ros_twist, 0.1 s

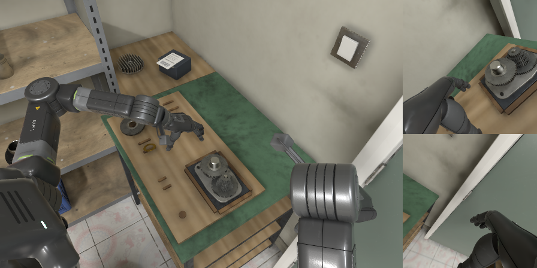R 579 -109 347, 0 0 -100, 100 0 0, 96, tips 15 -12 123, 21 106 124, 4 106 125, -13 107 122, -28 104 102. L 485 343 114, 4 5 -100, -100 4 -4, 96, tips 15 12 123, 24 -105 124, 7 -106 125, -10 -40 65, -22 -40 58. Base. Camera 259 -204 842, 30 58 -76, 89 -45 2

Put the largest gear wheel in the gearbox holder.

right_twist: {linear: {x: 0.000, y: 0.000, z: 0.000}, angular: {x: 0.00, y: 0.00, z: 0.00}}
right_gripper: {position: 0.096}
right_thumb: {thumb_x: 0.000, thumb_y: 0.000, thumb_z: 0.000}
right_index: {index_x: 0.000, index_y: 0.000, index_z: 0.000}
right_middle: {middle_x: 0.000, middle_y: 0.000, middle_z: 0.000}
right_ring: {ring_x: 0.000, ring_y: 0.000, ring_z: 0.000}
right_little: {little_x: 0.000, little_y: 0.000, little_z: 0.000}
left_twist: {linear: {x: -0.105, y: 0.197, z: -0.028}, angular: {x: -0.01, y: -0.05, z: -0.22}}
left_gripper: {position: 0.096}
left_thumb: {thumb_x: 0.000, thumb_y: 0.000, thumb_z: 0.000}
left_index: {index_x: 0.000, index_y: 0.000, index_z: 0.000}
left_middle: {middle_x: 0.000, middle_y: 0.000, middle_z: 0.000}
left_ring: {ring_x: 0.000, ring_y: 0.000, ring_z: 0.000}
left_little: {little_x: 0.000, little_y: 0.000, little_z: 0.000}
cmd_vel: {linear: {x: 0.000, y: 0.000}, angular: {z: 0.00}}
